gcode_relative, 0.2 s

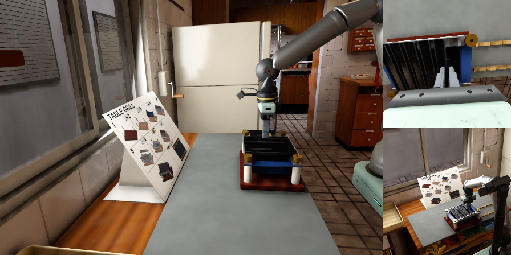R 465 2 121, 0 0 -100, 0 -100 0, 9. Base. Camera 568 865 410, 17 -94 -29, -98 -17 -5

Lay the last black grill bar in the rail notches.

G91 G1 X0.1 Y0.0 Z6.0 A0.0 B0.0 C0.0 S9.7
